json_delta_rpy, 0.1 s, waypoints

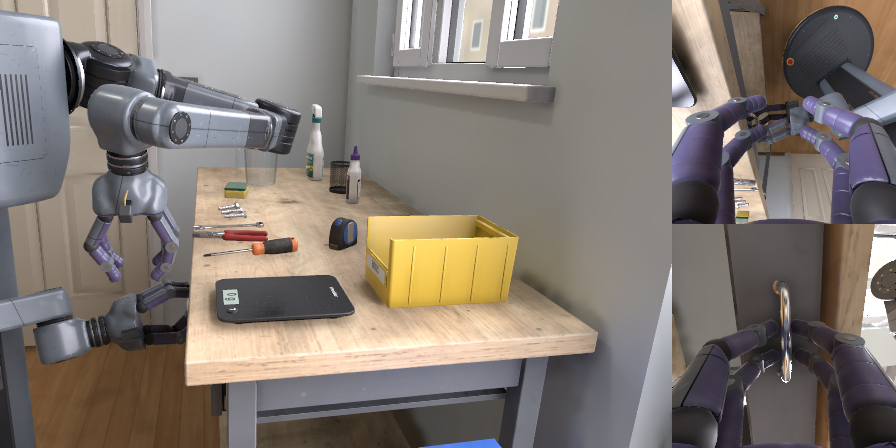R 229 315 797, 54 83 14, -10 -11 99, 13, tips 22 -16 176, 22 16 176, -22 22 178, -22 -15 175. L 277 133 951, -15 15 -98, -70 -71 0, 46, tips 22 33 176, 22 -33 176, -22 -32 176, -22 32 176. Camera 1008 -432 1284, -49 83 -27, 85 53 5

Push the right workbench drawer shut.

{"right": {"position": {"x": 22.3, "y": 20.9, "z": 0.0}, "rotation": {"roll": -0.3, "pitch": 0.0, "yaw": 0.1}, "thumb": {"thumb_x": 0.0, "thumb_y": -0.4, "thumb_z": 0.0}, "index": {"index_x": 0.0, "index_y": 0.7, "index_z": -0.2}, "middle": {"middle_x": 0.0, "middle_y": -6.0, "middle_z": -1.2}, "ring": {"ring_x": 0.0, "ring_y": -0.8, "ring_z": 0.8}}, "left": {"position": {"x": -0.8, "y": -0.1, "z": 0.7}, "rotation": {"roll": -0.1, "pitch": -0.4, "yaw": 0.1}, "thumb": {"thumb_x": 0.0, "thumb_y": -0.7, "thumb_z": -0.1}, "index": {"index_x": 0.0, "index_y": -0.1, "index_z": -0.1}, "middle": {"middle_x": 0.0, "middle_y": -0.1, "middle_z": -0.1}, "ring": {"ring_x": 0.0, "ring_y": 0.4, "ring_z": -0.1}}}
